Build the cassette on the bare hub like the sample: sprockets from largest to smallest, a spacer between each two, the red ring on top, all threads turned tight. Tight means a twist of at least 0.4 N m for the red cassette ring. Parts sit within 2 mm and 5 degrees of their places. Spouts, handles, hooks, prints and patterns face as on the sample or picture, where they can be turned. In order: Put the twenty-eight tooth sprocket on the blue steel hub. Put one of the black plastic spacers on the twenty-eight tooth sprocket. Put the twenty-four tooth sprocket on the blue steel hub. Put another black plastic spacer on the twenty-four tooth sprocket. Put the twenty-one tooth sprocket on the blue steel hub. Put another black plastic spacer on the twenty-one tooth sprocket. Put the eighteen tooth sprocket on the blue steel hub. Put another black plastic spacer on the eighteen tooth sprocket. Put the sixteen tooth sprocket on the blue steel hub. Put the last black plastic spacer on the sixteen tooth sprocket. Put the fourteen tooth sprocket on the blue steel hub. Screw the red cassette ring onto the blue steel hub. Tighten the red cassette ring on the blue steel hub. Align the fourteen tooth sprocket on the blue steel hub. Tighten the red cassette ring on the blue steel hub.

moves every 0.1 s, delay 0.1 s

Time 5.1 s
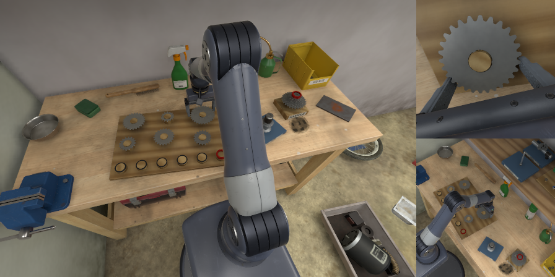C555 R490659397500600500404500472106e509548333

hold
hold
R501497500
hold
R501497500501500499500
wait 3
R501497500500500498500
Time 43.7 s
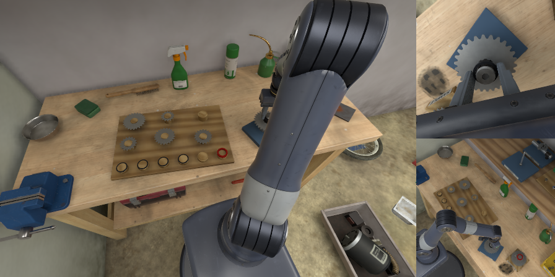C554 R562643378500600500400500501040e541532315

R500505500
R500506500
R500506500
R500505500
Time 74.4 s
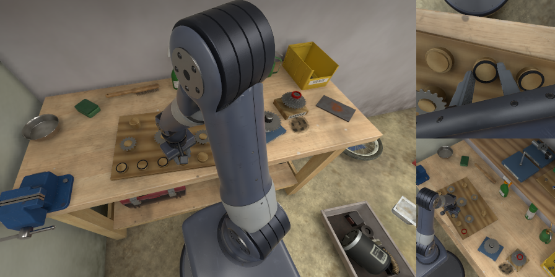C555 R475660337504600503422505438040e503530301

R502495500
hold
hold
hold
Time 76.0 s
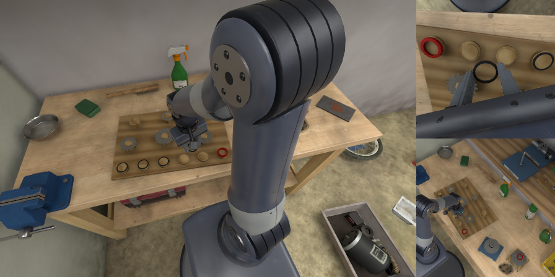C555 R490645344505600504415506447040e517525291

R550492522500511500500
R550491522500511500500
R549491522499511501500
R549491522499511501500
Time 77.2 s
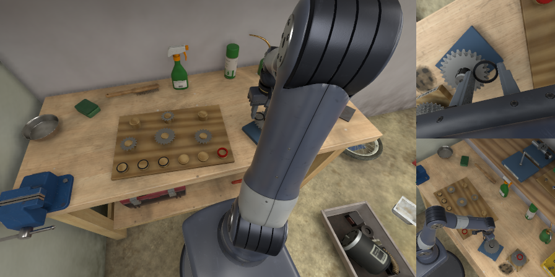C554 R554633375500600500401500490040e538528308

R521508509
R508510504
hold
hold
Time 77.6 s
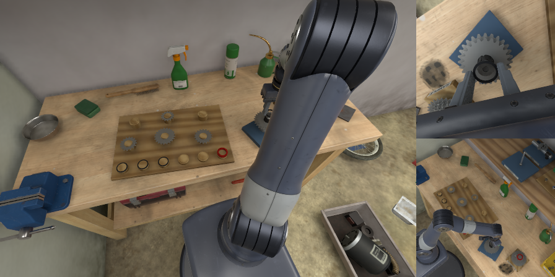C554 R562636378500600500400500492040e540530312

hold
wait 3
R500500498
hold
hold
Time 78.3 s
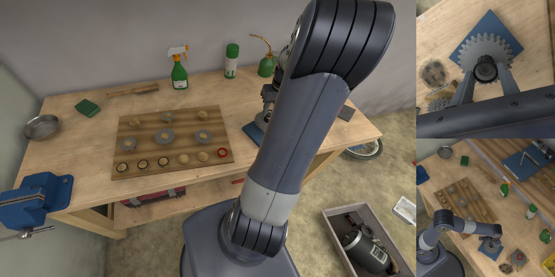C554 R562637378500600500400500492040e540530312

hold
R499500500
R499501500
R500503500
R500504500
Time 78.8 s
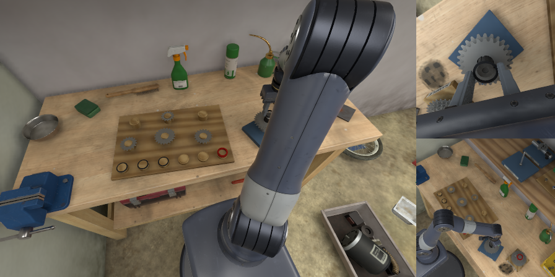C554 R562637378500600500400500492040e540530312

R500505500
R500505500
R500505499
R500505499
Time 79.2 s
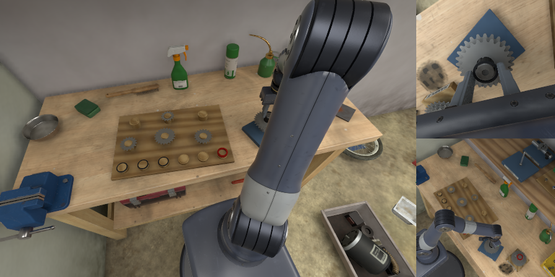C554 R562640378500600500400500492040e541531313

R500505499
R500505500
R500505499
R500505499
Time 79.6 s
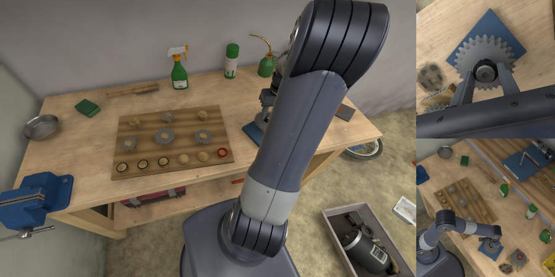C554 R562642378500600500400500492040e541531315

R500505499
R500505500
R500505500
R500505500
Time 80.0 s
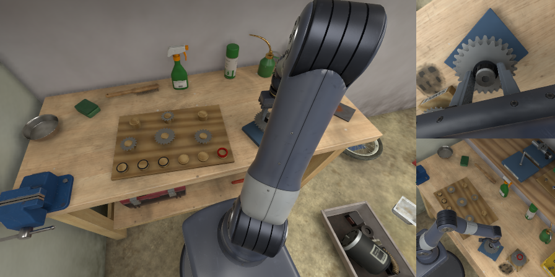C554 R562644378500600500400500492040e542532316

R500504499
hold
hold
R500499499500500500510
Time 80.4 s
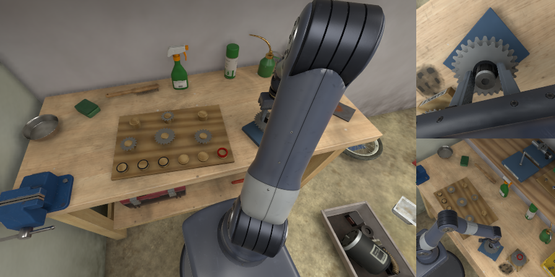C554 R562645378500600500400500492040e542532316

hold
hold
R500500500
R500498500
R500491500
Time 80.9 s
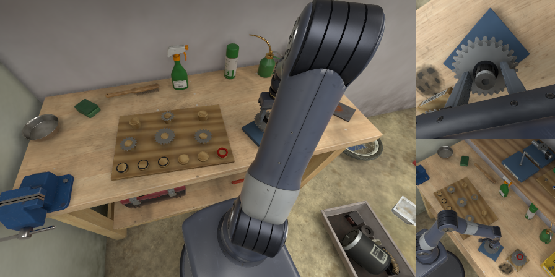C554 R562645378500600500400500492050e542532316

R499482499500499500540
R497473499500497500540
R492471498500496500540
R480481497500496500535
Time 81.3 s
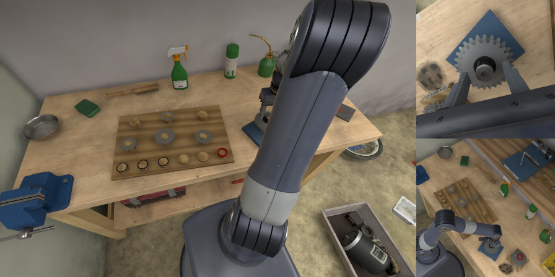C554 R561637378500600500401500489065e539529311

R467494495500495500500
R455503494500493500500
R449506494500492500500
R446507493500491500500
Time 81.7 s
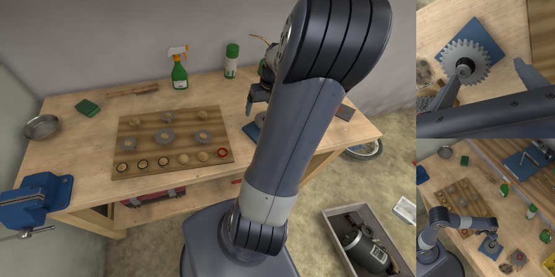C554 R545635376500600500402500481095e533527307

R446507493500491501500
R446507493500491501500
R446507493500490501500
R446507493500490501500
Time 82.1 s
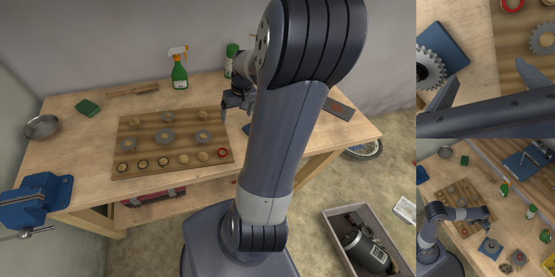C554 R522638374501600500405501467095e525527307

R447507493500490500500
R446507493500490500500
R445507493500491501500
R447507493500491501500
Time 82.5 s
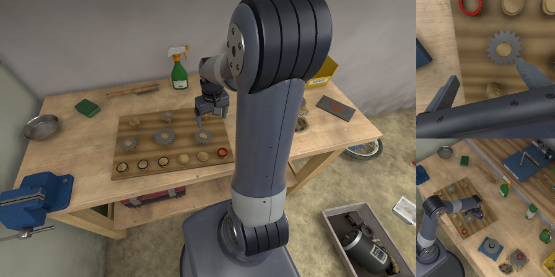C554 R499641371501600500411501454095e517528308

R446507493500491501500
R446507493500492501500
R448507493500493501500
R449508493500494501500
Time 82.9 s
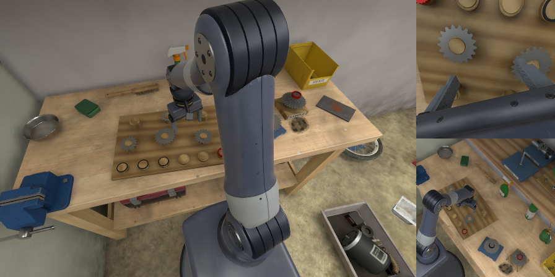C555 R473645365501600500418501442095e505533309

R453509494500495501500
R466510495
R481511497
R492507499
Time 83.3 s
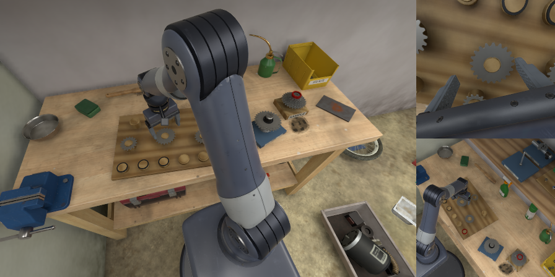C555 R456649362500600501422501438095e496537311

R499502500500499500500
R501499500
hold
hold
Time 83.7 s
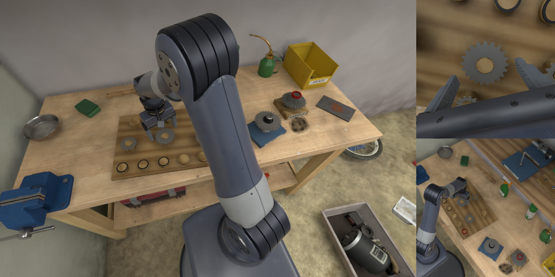C555 R454651362500600500422501437095e495538312

hold
R502499500
R503499500
hold
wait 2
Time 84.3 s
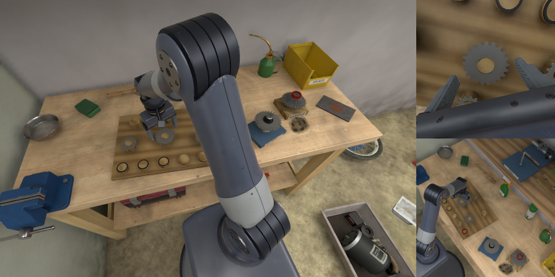C555 R455651362500600500422501437095e496537312

R501505499
R501511499
R501514498
R502512498
R501507499
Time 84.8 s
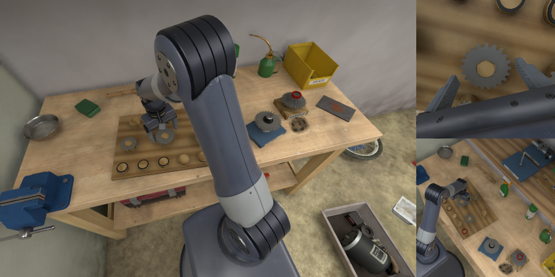C555 R455655362501600500422501437095e494539314

hold
hold
R501499499500500500478
hold
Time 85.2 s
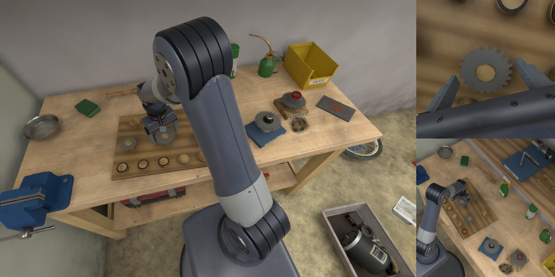C555 R455657362500600500422501437095e494540314

hold
hold
hold
hold
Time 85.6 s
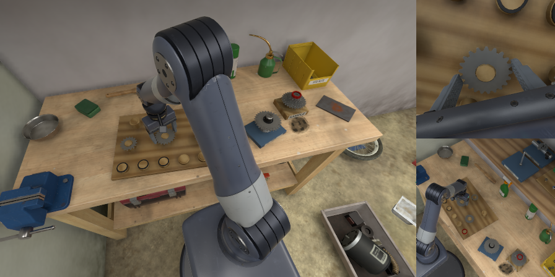C555 R455657362501600500422501437083e494539314

hold
hold
R501499500499500501500
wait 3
R501499500499500502500
hold
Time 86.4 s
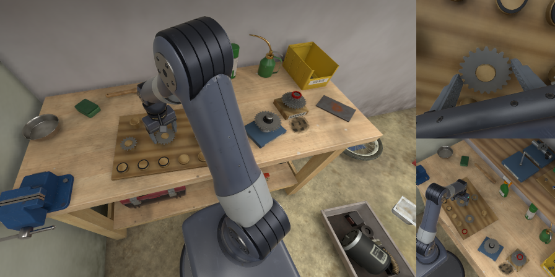C555 R455657362500600500422500437083e494540314

hold
hold
R501499500499500502500
hold
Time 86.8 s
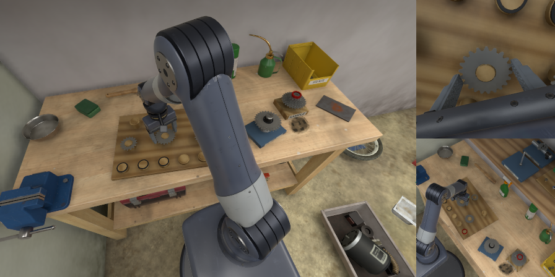C555 R455656362499600499422499437083e494539314

hold
R501499500498500502500
hold
hold
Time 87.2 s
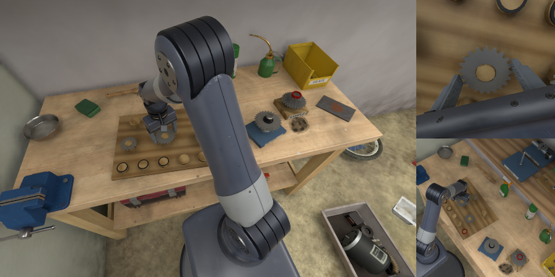C555 R455656362498600499422498437083e494539314

hold
R501499500499500502500
hold
R501499500498500502500
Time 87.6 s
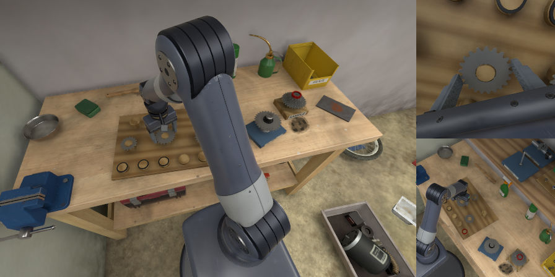C555 R455656362498600498422497437083e494539315

hold
hold
R501499500499500502500
hold
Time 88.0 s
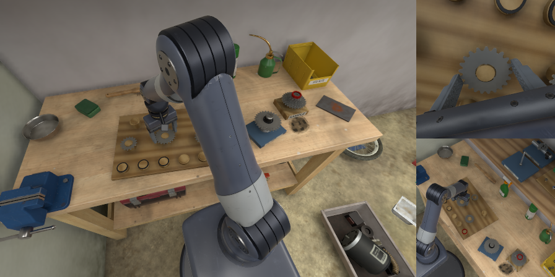C555 R455656362497600497422496437083e495539315

R501499500498501502500
hold
R501498500498500502500
hold
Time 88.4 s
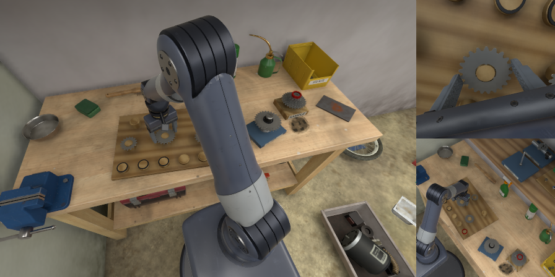C555 R455656362496600496422495437083e495539315

R501499500499500502500
hold
R501499500498500502500
hold
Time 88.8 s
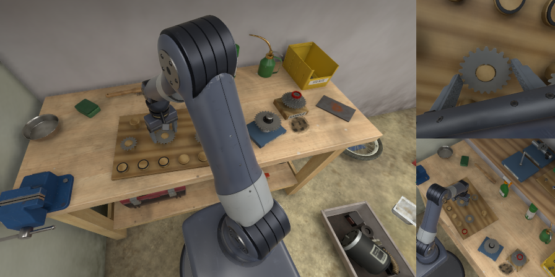C555 R455656362495600496423494437083e495539315

R501498500498501502500
hold
R501499500498500502500
hold
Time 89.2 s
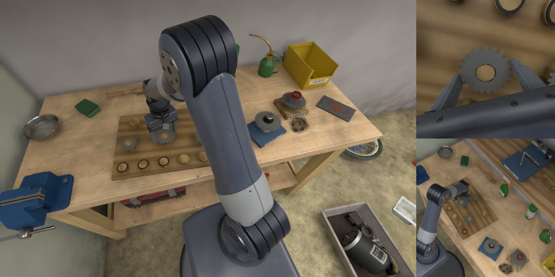C555 R455656362494600495423492437083e496539315

R501499500499501502500
hold
R501499500499500501500
hold
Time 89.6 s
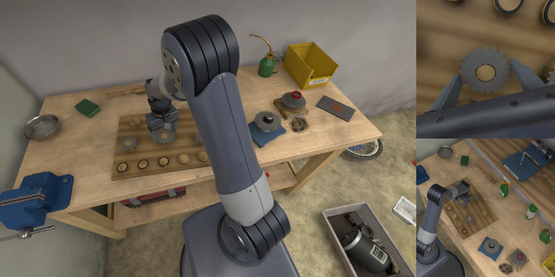C555 R455656362492599494422490438083e496539316

hold
hold
R501499500500500501500
hold
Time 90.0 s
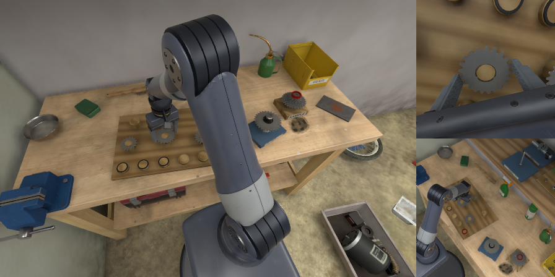C555 R455656362491599492423488438083e496540316

R501499500500500501500
R500500500499500501500
hold
R501499500
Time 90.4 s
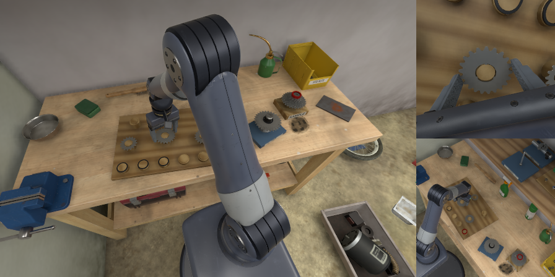C555 R455656362490599491423487438083e496540316

R501498500
R501497500
hold
hold
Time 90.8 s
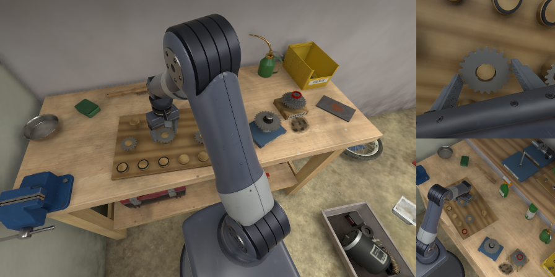C555 R455655362490599491423487438083e497539316

R501499499
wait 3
R502490499
R505481500500501500500
R516478502501502500500
R529481503501502499500
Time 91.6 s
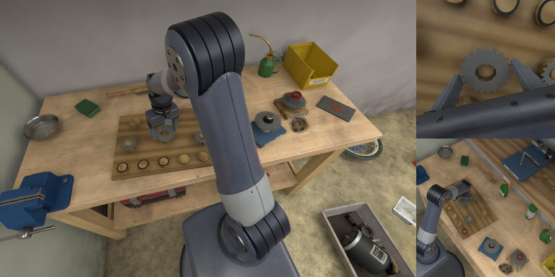C555 R457650362490599492422487438083e500536313

R543486504500503499500
R552490506500504499500
R556492507501504498500
R557492507502504497500
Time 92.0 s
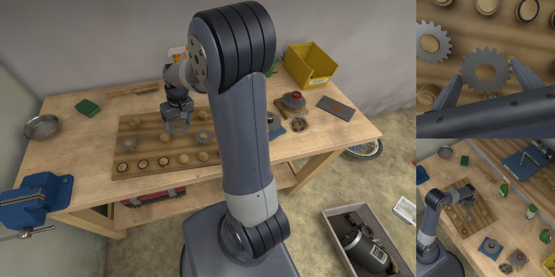C555 R475645365490599493419488442083e510532310

R557492507502505497500
R558491507501505497500
R558491507501505497500
R557492506501505497500
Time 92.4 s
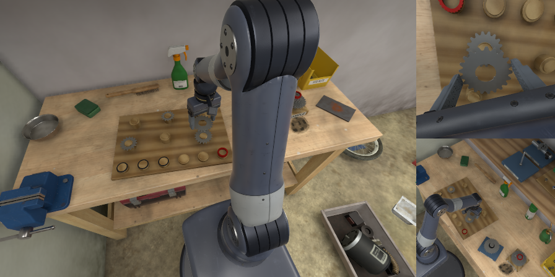C555 R499641368494600496415492448083e520529306

R557492507501505497500
R558492507502505497500
R557492507502505498500
R557491507501505498500
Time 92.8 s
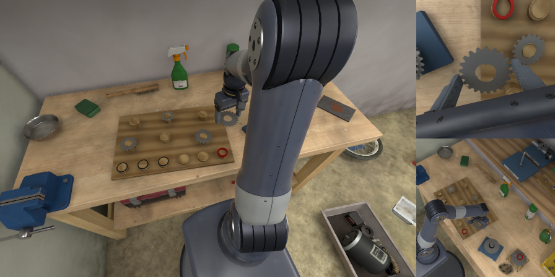C554 R526637374496600498411496455083e529527307

R558491507501504497500
R557492507501503497500
R553496506501503498500
R547500506
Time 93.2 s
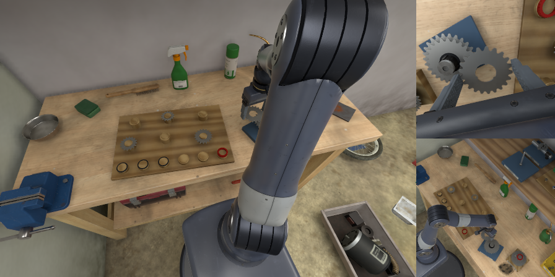C554 R550634377499600500408499461083e537528309

R533507505500501499500
R517512502500501499500
R506509501
hold
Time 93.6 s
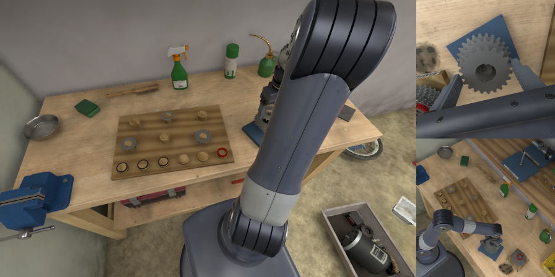C554 R562637378500600500407500462083e540530312

hold
hold
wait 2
R498500499
hold
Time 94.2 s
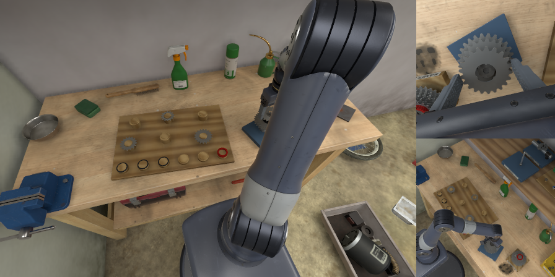C554 R562637378500600500407500462083e540530312

hold
hold
hold
R501501500
R501503500
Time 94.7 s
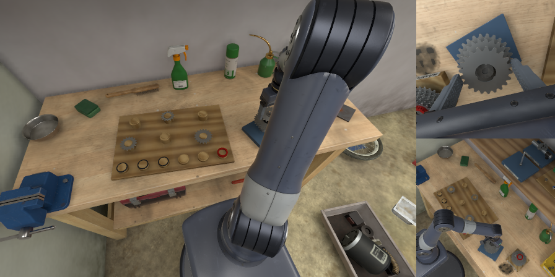C554 R562638378500600500407500462083e540530312

R500504500
R500505499
R500505499
R500505499
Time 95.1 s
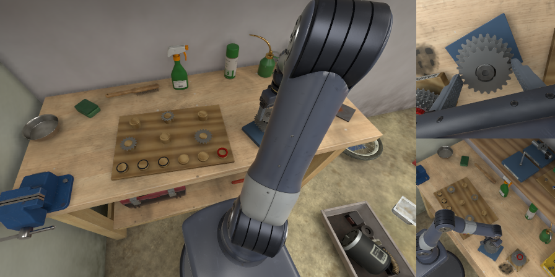C554 R562640378500600500407500462083e541531314

R500505499
R500505500
R500505500
R500505499
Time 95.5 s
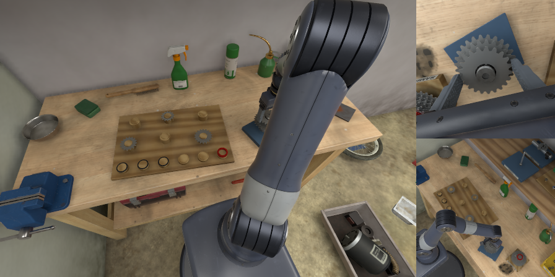C554 R562642378500600500407500462083e541532315

R500505499
R500505499
R500505500
R500504500
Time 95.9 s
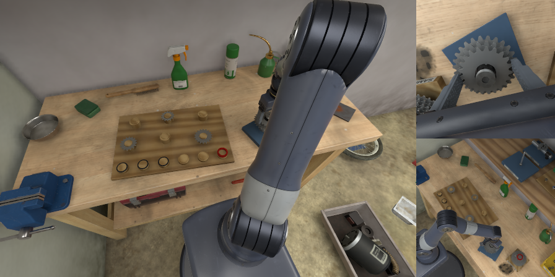C554 R562645378500600500407500462083e542532316

hold
R500500499
hold
hold
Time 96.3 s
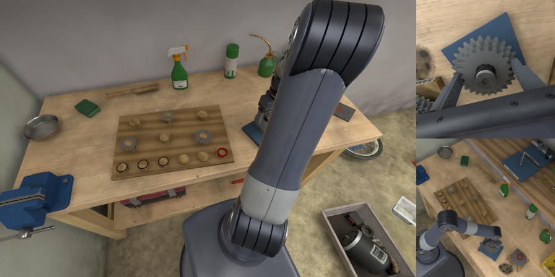C554 R562645378500600500407500462083e542532316

R500500499500500500511
hold
hold
hold
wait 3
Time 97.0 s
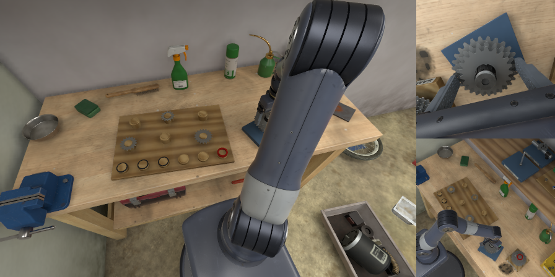C554 R562645378500600500407500462094e542532316

hold
R500495500
R500487500500499500500
R499478499500498500460
R496471497500498500460
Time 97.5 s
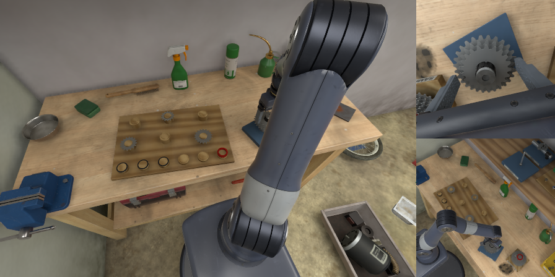C554 R562640378500600500408500461093e541531314

R488475494500497500460
R476486490500497500468
R464497486500496500500
R456504483500495500500
